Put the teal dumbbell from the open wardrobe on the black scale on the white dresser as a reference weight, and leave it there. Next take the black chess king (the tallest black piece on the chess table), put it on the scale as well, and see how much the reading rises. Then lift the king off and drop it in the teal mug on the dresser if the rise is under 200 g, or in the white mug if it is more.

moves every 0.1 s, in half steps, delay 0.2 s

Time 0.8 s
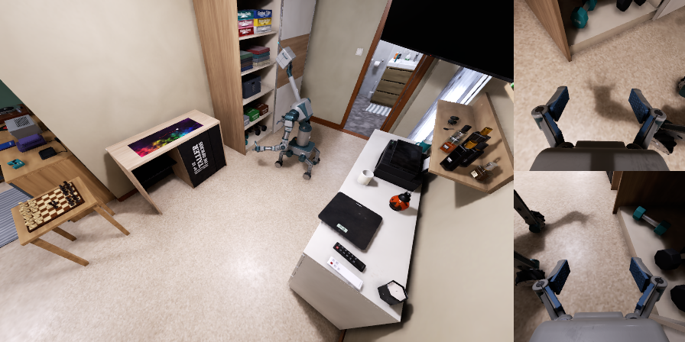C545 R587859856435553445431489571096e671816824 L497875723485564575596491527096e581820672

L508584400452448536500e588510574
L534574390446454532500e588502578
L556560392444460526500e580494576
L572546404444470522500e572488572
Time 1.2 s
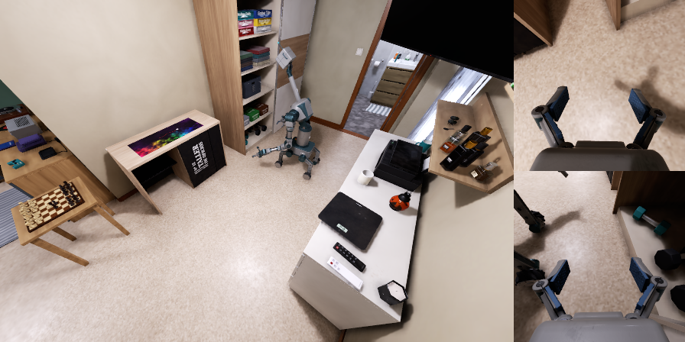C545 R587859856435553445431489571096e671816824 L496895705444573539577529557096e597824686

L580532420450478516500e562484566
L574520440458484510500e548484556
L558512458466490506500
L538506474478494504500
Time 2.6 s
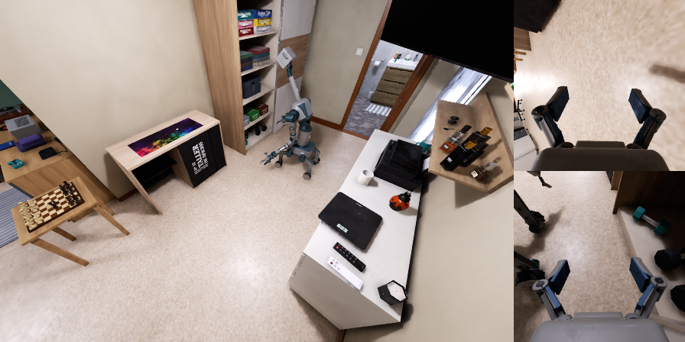C545 R587859856435553445431489571096e671816824 L518905682429569487557568547096e619819705

hold
B502500496
B507499485
B514497472
B520496460
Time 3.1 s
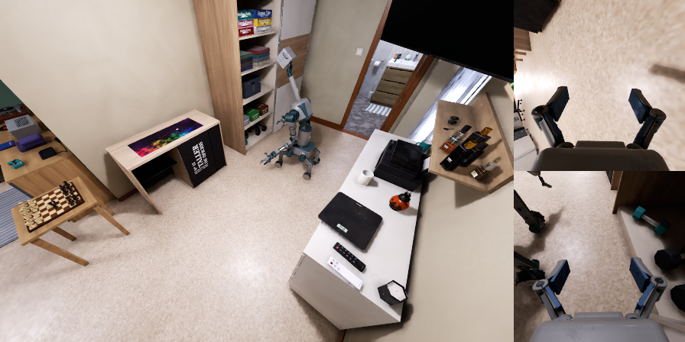C545 R587859856435553445431489572096e671816824 L518905683429569487557568547096e618819706

B525495449
B529494440
B532493433
B535492427
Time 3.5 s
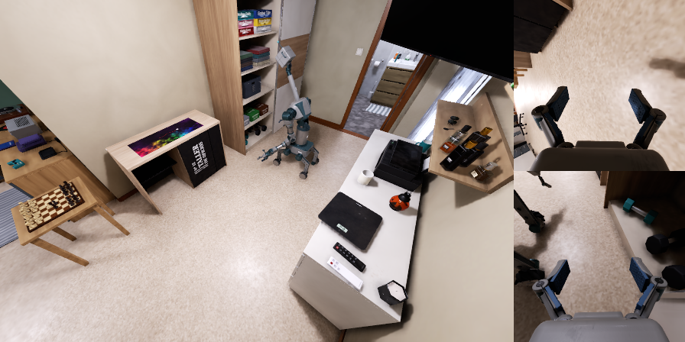C545 R597859869429553453440489579096e676816827 L508905704428569496562567540096e611819716

B536492426
B536492425
B534493428
B532494433
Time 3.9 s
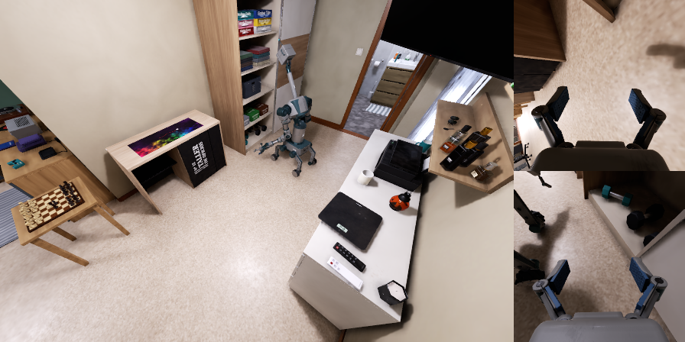C545 R619859889421553470458489590096e687816831 L496905747429569511569567525096e599819736

B529494441
B524495451
B518496462
B512498474
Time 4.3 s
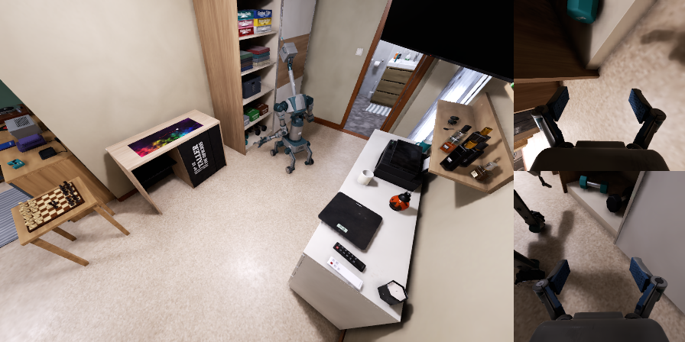C545 R646859904416553488479489597096e700816832 L495905793433569527573568509096e592819761

B506499487
B506503495
B513510496
B525519492
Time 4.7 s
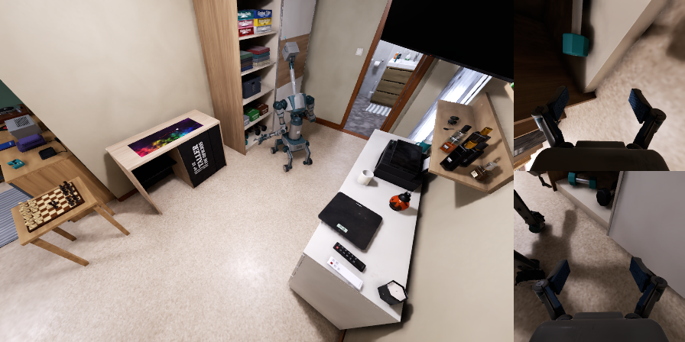C545 R654859907415553493486489598096e703816832 L496905806435569531574568504096e592819767

B536527489
B543532486
B545533485
B546532485
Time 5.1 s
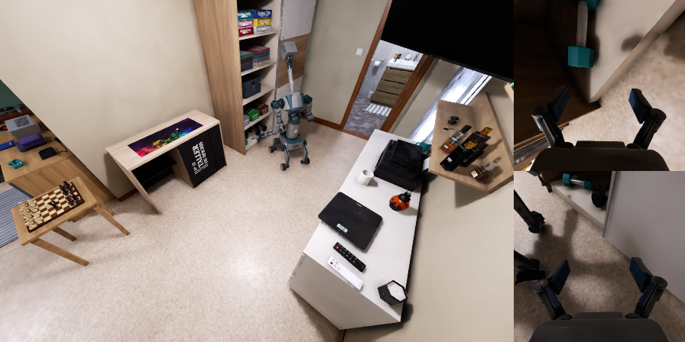C545 R647859913415553495488489599096e694816836 L487904816435569533573568503096e581819774

B542530486
B535525488
B525517491
B514509495
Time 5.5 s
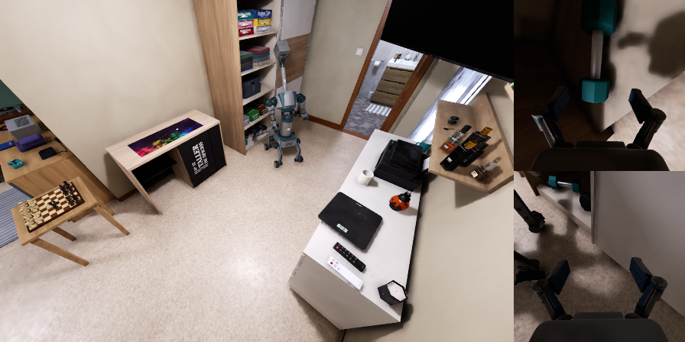C545 R633859925415553499492489599096e677816847 L469905835437569536574567499096e561819789

hold
hold
hold
hold
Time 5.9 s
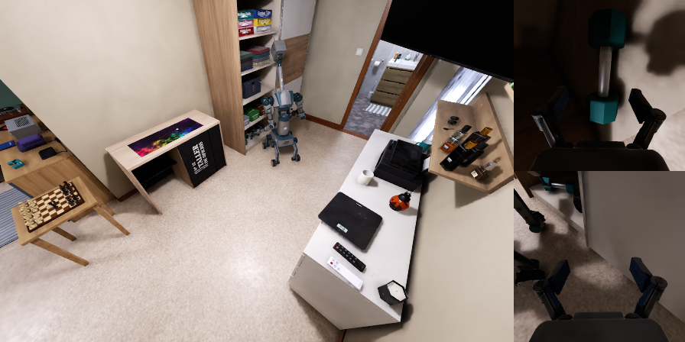C545 R629859929415553501494489599096e671816851 L463905843438569537574567498096e555819795

hold
hold
hold
L500500502500500500460
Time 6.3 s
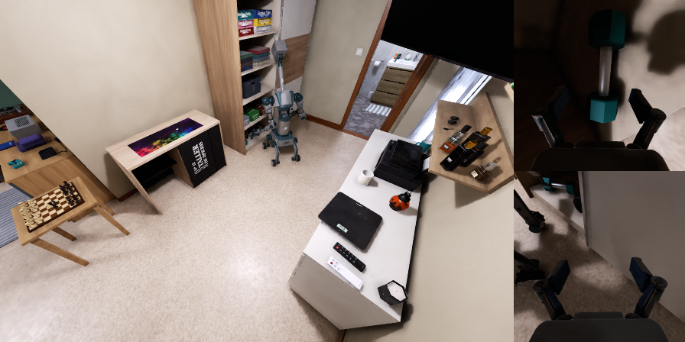C545 R629859929415553501494489599096e671816851 L463905843438569537574568498096e555819795

L498512510498500504460
L494526520498502508460
L484536522498502506466
L476542520
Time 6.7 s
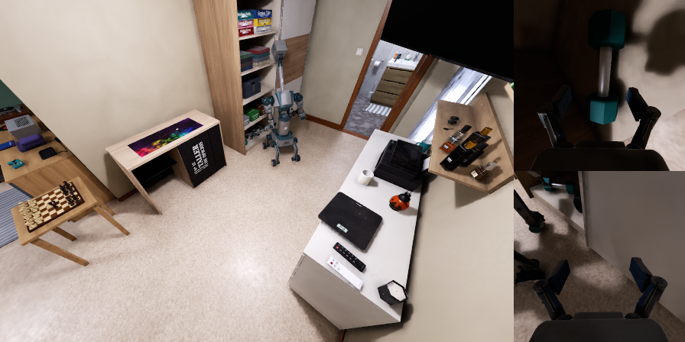C545 R629859929415553501494489599096e671816850 L463906844437569536573568498082e554820796

L474536518
L476528514
L478524512
L476524512
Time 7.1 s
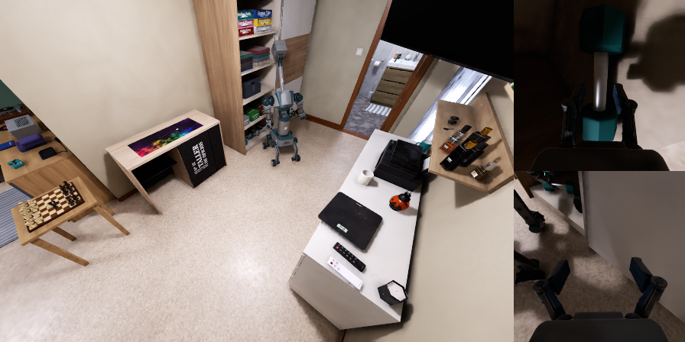C545 R629859929415553501494489599096e671816850 L458915848435567536571571496048e544822801

L480522512
L484518510500500500500
L492508506
hold
